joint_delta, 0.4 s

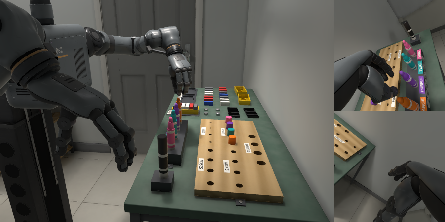R joints -15 56 43 135 69 -95 16, 406 -450 213, 0 0 -100, 100 0 0, 96, tips 17 -13 122, 29 106 123, 6 107 125, -18 107 121. L joints 36 75 -30 137 82 -59 7, 474 108 161, 5 -6 -100, -52 85 -8, 24, tips 17 -27 123, 25 -67 125, 6 -67 124, -13 -40 63. Torso joints 653. Base. Camera 589 -787 412, -17 92 -34, 99 17 -3

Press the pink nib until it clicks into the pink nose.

L530399399538186468779501t500501500i500500500m500500500r500500503 B500500500
